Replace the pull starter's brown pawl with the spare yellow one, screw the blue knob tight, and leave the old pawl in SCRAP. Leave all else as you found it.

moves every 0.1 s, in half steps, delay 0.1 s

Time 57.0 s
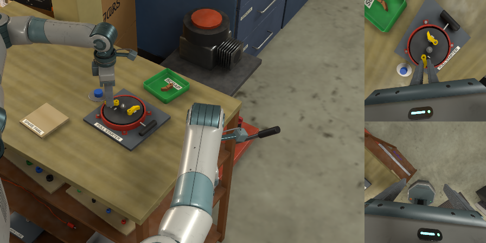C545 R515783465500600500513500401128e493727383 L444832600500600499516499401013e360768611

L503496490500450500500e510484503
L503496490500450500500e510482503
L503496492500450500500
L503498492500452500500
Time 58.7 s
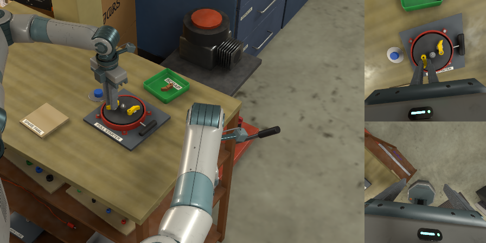C545 R515783465500600500513500401128e493727383 L446833597500600500569500428013e362766611

L498504498
hold
hold
L498500498500500500510
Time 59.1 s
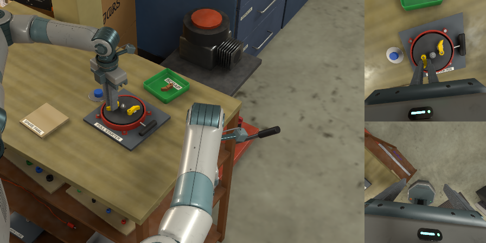C545 R515783465500600500513500401128e493727383 L446834597500600500569500428013e362766611

L498500498500500500508
hold
hold
L498488498
L498472498
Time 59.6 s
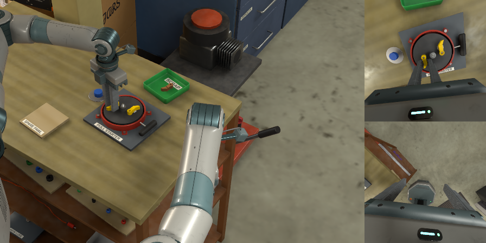C545 R515783465500600500513500401128e493727383 L446834597500600500569500428021e362766611

L496458504500494500500
L491450513500482500500
L477458536500470500500
L460474568500460500500
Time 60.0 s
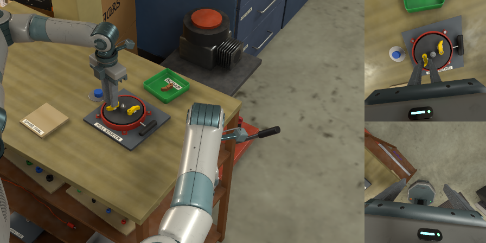C545 R515783465500600500513500401128e493727383 L446830598500600500571500429021e361766611

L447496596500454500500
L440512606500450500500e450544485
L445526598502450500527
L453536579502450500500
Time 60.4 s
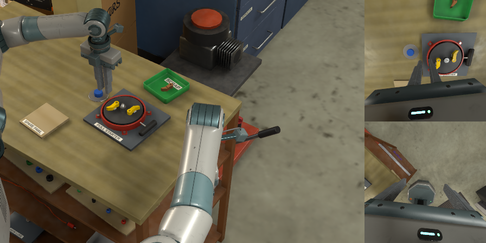C545 R514783465500600500513500401128e493727383 L438827612501600499587499451021e354774609

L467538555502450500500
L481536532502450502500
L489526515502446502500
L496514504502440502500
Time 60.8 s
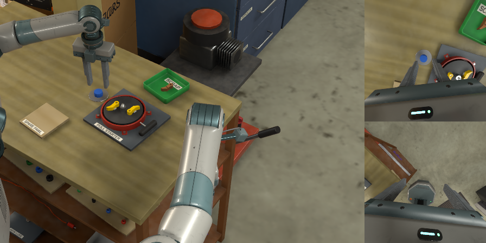C545 R515783465500600500513500401128e493727383 L432832623501600499597499475048e349779607

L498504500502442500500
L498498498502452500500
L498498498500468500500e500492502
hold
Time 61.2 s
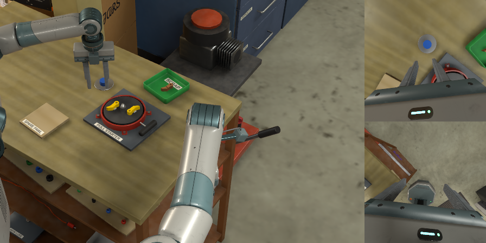C545 R515783465500600500513500401128e493727383 L432835624500600500599500511048e349780607

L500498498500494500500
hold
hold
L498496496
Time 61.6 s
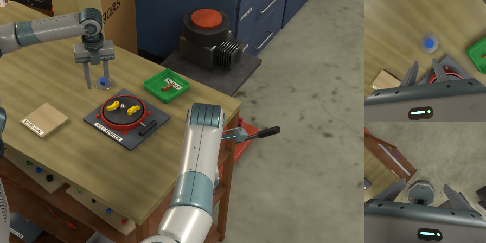C545 R515783465500600500513500401128e493727383 L432835624500600500598500519048e349779607

L498496502
L501496514
L505496532
L509496549
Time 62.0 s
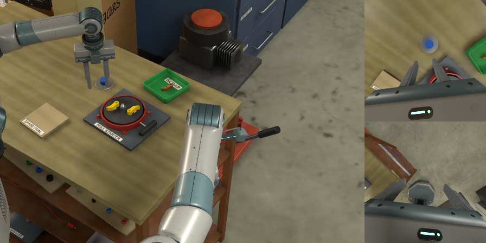C545 R515783465500600500513500401128e493727383 L432835626500600500598500519048e349779607

L510496557
L510496557
L509498547
L505498536
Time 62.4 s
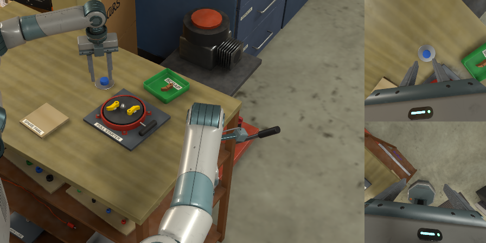C545 R515783465500600500513500401128e493727383 L434835635500600500598500519048e353776608

L504496522
L501496510
hold
hold
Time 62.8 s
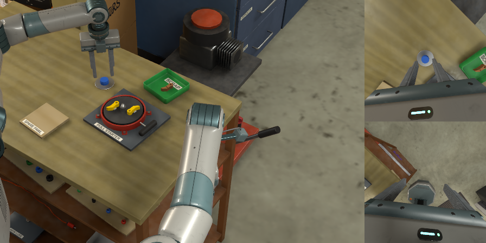C545 R515783465500600500513500401128e493727383 L435835639500600500598500518048e355774609

hold
L498510502
L498524504
L498534504
L498532502
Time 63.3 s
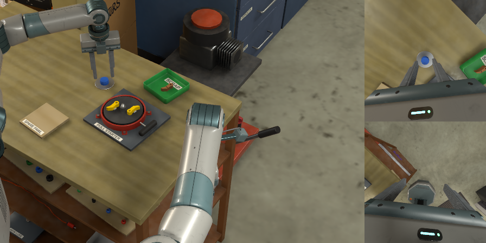C545 R515783465500600500513500401128e493727383 L435837640500600500598500519048e355774609

L498526500500500498500
L498520498
hold
hold
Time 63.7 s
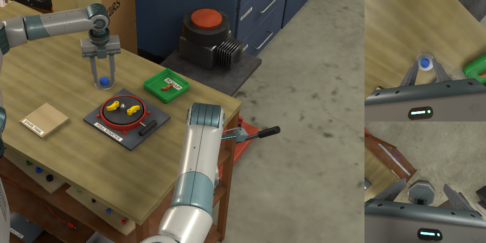C545 R515783465500600500513500401128e493727383 L435843640500600500598500519048e355774609

hold
L498498498500500500460
L498498498500500500460
L498498498500500500460
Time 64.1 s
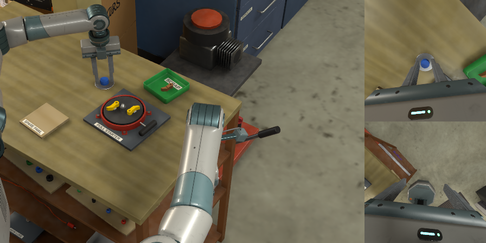C545 R515783465500600500513500401128e493727383 L435843640500600500598500519031e355775609

hold
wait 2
L500484498502492500500
L500468496502484500500
L503442488500476500500
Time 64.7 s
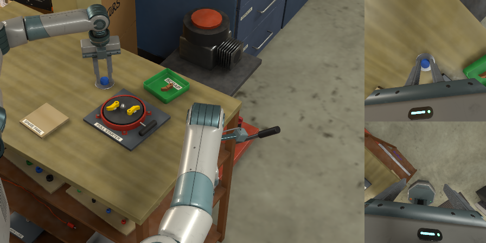C545 R515783465500600500513500401128e493727383 L435842640500600500598500521030e355774609

L506426477500470500500e506484503
L518418456500468500500
L526422433500466500500
L537434410500466500500
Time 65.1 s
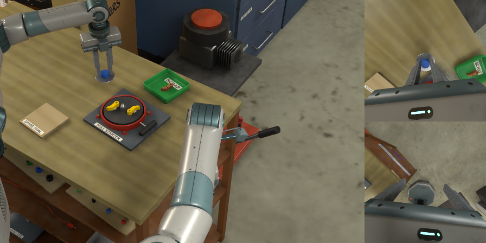C545 R515783465500600500513500401128e493727383 L437831636500600501593499537030e355773609

L544448397500466500500
L547466387498466500500
L549478383498468500500
L547488387498468500500
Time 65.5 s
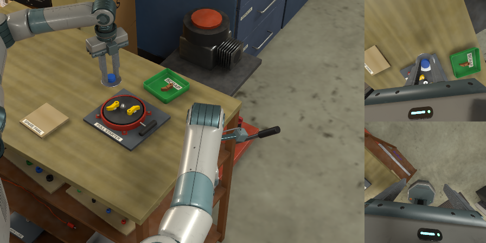C545 R515783465500600500513500401128e493727383 L445823619500600501583499555030e360769611

L544492395498468498500
L537496410498466498500
L529500427498466498500
L521506446498466498500
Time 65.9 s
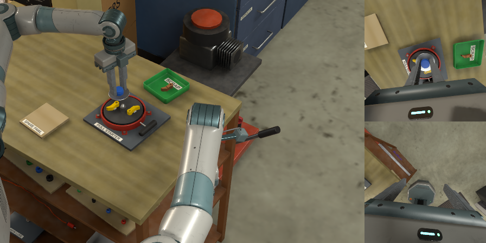C545 R515783465500600500513500401128e493727383 L452822602500600501571499570030e367761612

L513510465498466500500
L506508479500472500500
L501506490500478500500
L500504496
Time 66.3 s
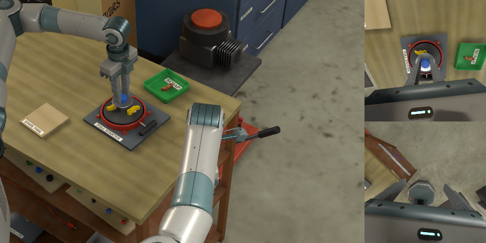C545 R515783465500600500513500401128e493727383 L455824597500600501557500582030e371757612

L498502498500494498500
hold
hold
L500496498500500500500
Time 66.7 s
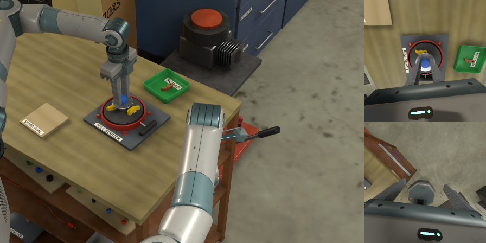C545 R515783465500600500513500401128e493727383 L455825597500600500553499585030e371757612

hold
hold
L498502498500496500500
L496506498500492500500
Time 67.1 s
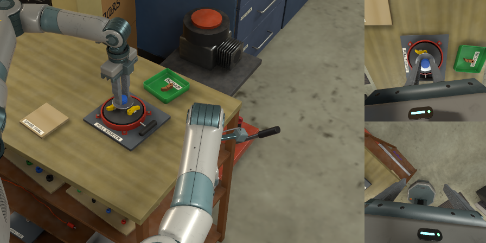C545 R515783465500600500513500401128e493727383 L455825597500600500553500585030e371757612

L496510498500490500500
L496512498
L498512498
L498510498
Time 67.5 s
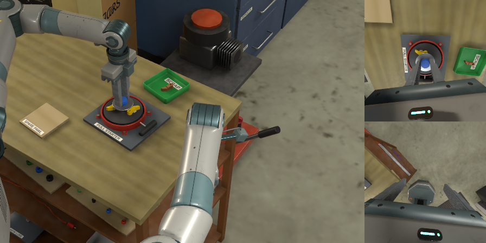C545 R515783465500600500513500401128e493727383 L455827597500600500549500587030e371757612

L498508498
L498506498500506500500
L498504498500542500500
L500500498500584500500
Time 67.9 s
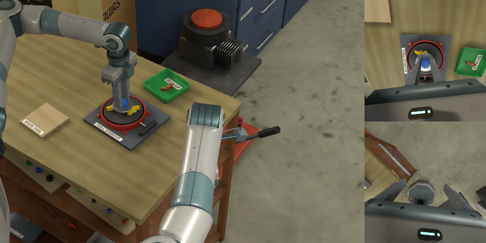C545 R515783465500600500513500401128e493727383 L455829597500600500551500586030e371757612

L500498500502618500500
L500498500500630498500
L502498498500632498500
L502498498500632498500
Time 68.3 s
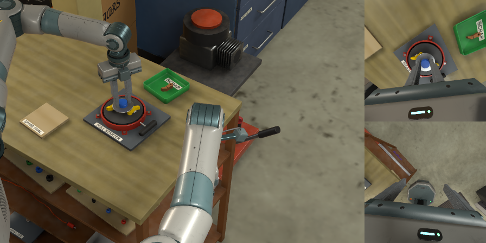C545 R515783465500600500513500401128e493727383 L455829597500600500593500537030e371757612

L502498498502632498500
L502498498502632498500
L502498496500632498500
L502498496500632498500
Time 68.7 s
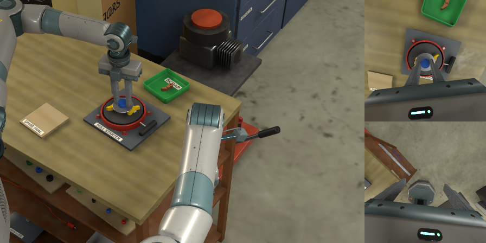C545 R515783465500600500513500401128e493727383 L455829597500600500595500470030e372756612

L502498496500634498500
L499498494500634498500
Re500500504 L499498494500634500500e506500499
L499498494500632500500
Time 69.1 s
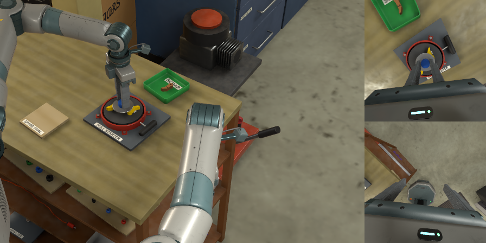C545 R515783465500600500513500401128e493727383 L456829597500600500538500407030e372756612

L499498494498634500500
L497498494498636500500
L497498494498634500500
L497498494498632500500
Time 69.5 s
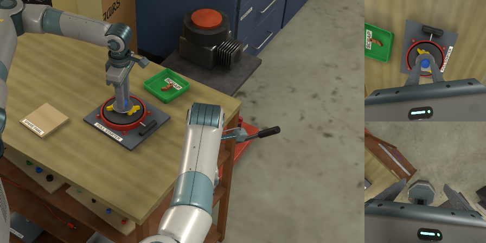C545 R515783465500600500513500401128e493727383 L456829596500600500461500408030e372756612

L495498494498632500500
L495498494498632500500
L496498496498632500500
L496498496500634500500
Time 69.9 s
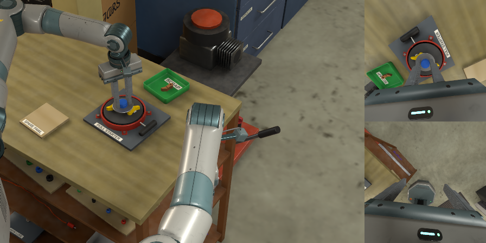C545 R515783465500600500513500401128e493727383 L455829596500600500408500461030e372756612

L496498496500634500500
L496498496500634500500
L496498498500632500500
L496498498500632500500
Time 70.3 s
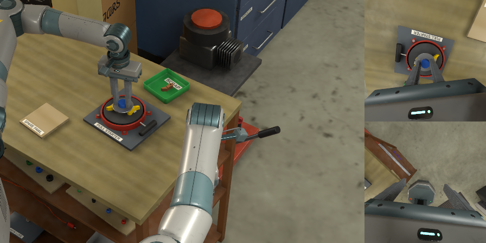C545 R515783465500600500513500401128e493727383 L455829596500600500404500529030e372756612

L496498498500632500500
L496498500500634500500
L496498500500634500500
L498498500500626500500
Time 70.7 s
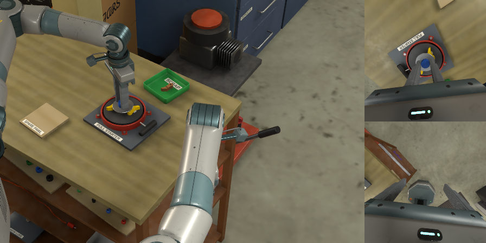C545 R515783465500600500513500401128e493727383 L455829596500600500461500592030e371757612

L498498500500588500500
L498498498500546500500
hold
L498498498500504500500
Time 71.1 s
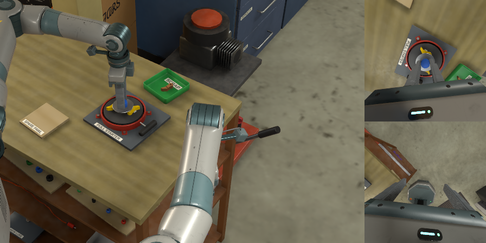C545 R515783465500600500513500401128e493727383 L455829596500600500508500600030e371757612

hold
hold
L498498498500454500510
L498498498500406500500
L498498498500370500500
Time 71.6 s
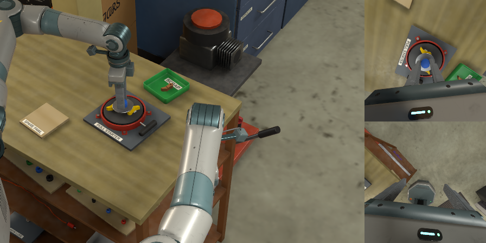C545 R515783465500600500513500401128e493727383 L455829596500600500505500600040e371757612

L498498498500360500500
L498498498502358500500
L498498496500358500500
L498496496500358500500
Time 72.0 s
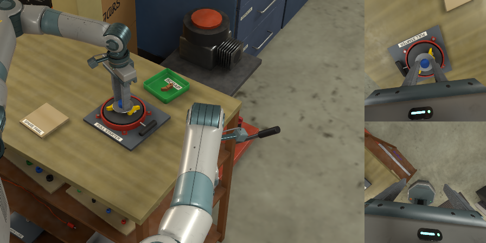C545 R515783465500600500513500401128e493727383 L455830596500600500432500574040e371757612

L500496496500358500500
L500496498500358500500
L498498498500358502500
L498498498500358500500
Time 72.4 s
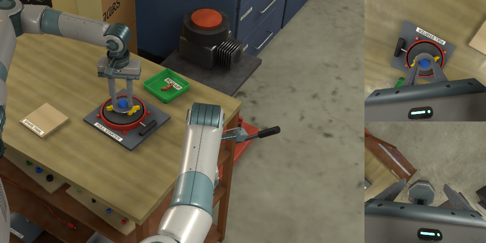C545 R515783465500600500513500401128e493727383 L455829596500600500400500499040e371756612

L498496498500358500500
L500496498500358500500
L498498498500358500500
L498498498500358500500
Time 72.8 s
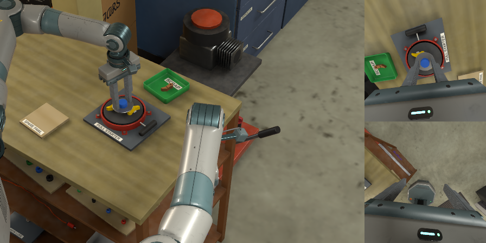C545 R515783465500600500513500401128e493727383 L455829596500600499433500425040e371757612

L498498496500358500500
L498496496500358500500
L498498498500358500500
L498496498500358500500
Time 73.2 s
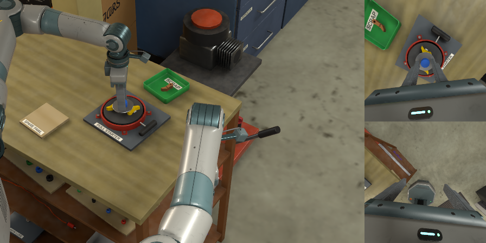C545 R515783465500600500513500401128e493727383 L455830596500600499511499401040e371757612

L500496498500358500500e506496501
L498496498500358500500
L498498498500358500500
L498496498500358500500
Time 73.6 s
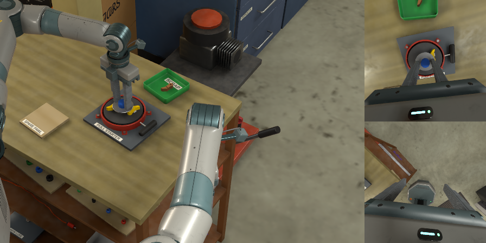C545 R515783465500600500513500401128e493727383 L455830596500600500581500441040e371757612

L498498498500358500500
L498498498500358500500
L498498498500356500500
L498498498500356500500
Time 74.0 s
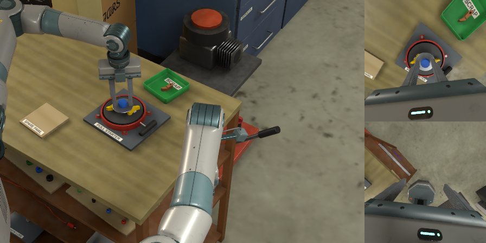C545 R515783465500600500513500401128e493727383 L455830596500600500598500521040e371757612

L498496498500364498500
L498496496500404498500
L498498496500458500479
L498498498500530500500
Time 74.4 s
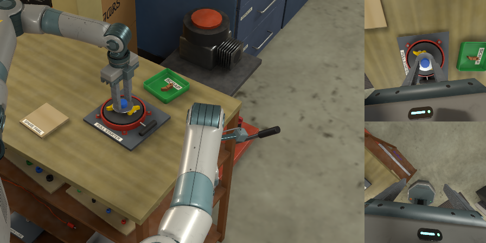C545 R515783465500600500513500401128e493727383 L455829596500600500555500584040e371757612

L498498498500588500500
L498498498500626500500
L498498498500640500500
Re502502504 L498498498500642500500e502500500
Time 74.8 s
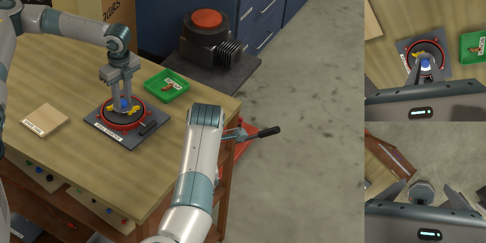C545 R515783465500600500513500401128e493727383 L455830596500600500580500560031e371756612

L498498498500642500500
L498498498500644500500
L498498498500650500500
L498498498500644500500
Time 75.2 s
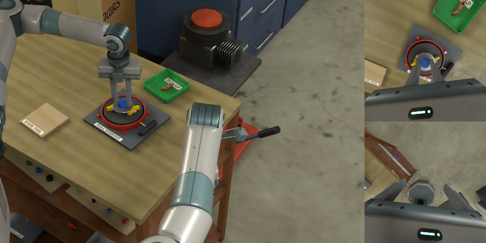C545 R515783465500600500513500401128e493727383 L455830596500600500598500482031e371757612

L498498498500642500500
L498498498500642500500
L498498496500642500500
L498498496500642500500
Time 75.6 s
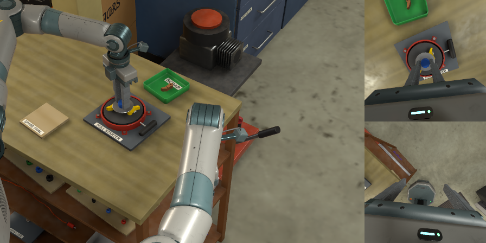C545 R515783465500600500513500401128e493727383 L455830596500600500552500414031e371757612

L498498496500642500500
L498498496500644500500
L498498496500644500500
L498498496500642500500
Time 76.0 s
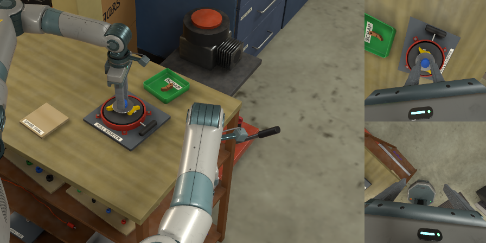C545 R515783465500600500513500401128e493727383 L455830596500600500471500404031e372756612

L498498496500642500500
L498498496500642500500e504496502
L498498498500642500500
L498498498500642500500
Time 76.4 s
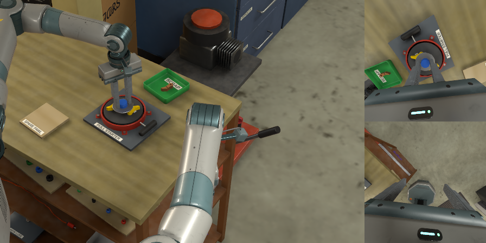C545 R515783465500600500513500401128e493727383 L455830596500600500409500458031e372755612

L498498498500642500500
L498498496500642500500
L498498496500642500500
L498498498500642500500
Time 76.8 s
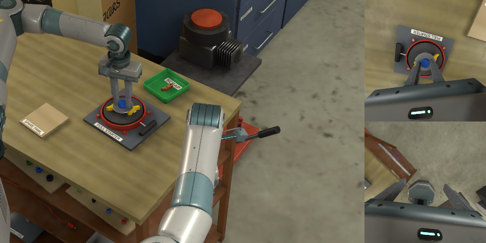C545 R515783465500600500513500401128e493727383 L455830596500600500404500529031e372756612

L498498498500642500500
L498498498500642500500
L498498498500636500500
L498498498500596500500
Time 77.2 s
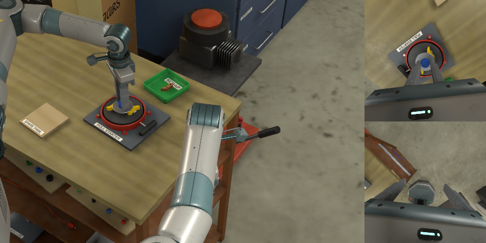C545 R515783465500600500513500401128e493727383 L455830596500600500467500594031e372756612

L498498498500552500500
hold
hold
hold
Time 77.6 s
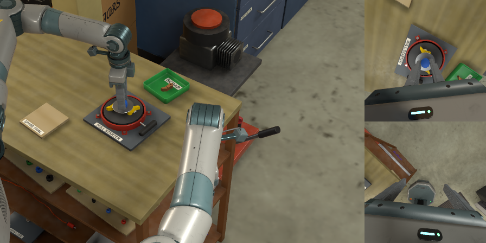C545 R515783465500600500513500401128e493727383 L455830596500600500509500600031e372756612

L498498498500458500510
L498498498500414500509
L498498498500380500500
L496496496500372500500
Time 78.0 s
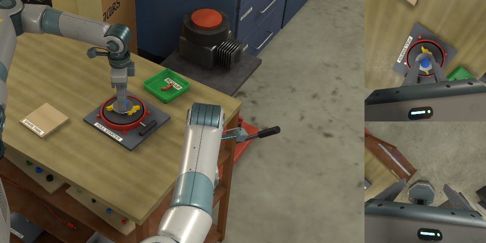C545 R515783465500600500513500401128e493727383 L455830596500600500490500599040e372756612

L496496496500370500500
L496496496500370500500
L498496498500370500500
L498496498500370500500
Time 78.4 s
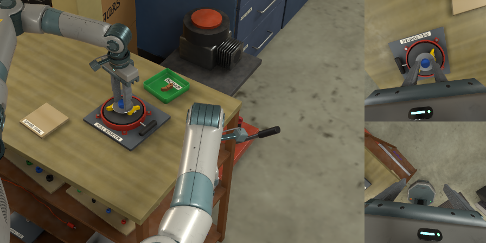C545 R515783465500600500513500401128e493727383 L455830596500600500424500565040e372756612

L498496498500370502500
L496498498500370502500
L498498498500370500500e506498501
L498498498502368500500
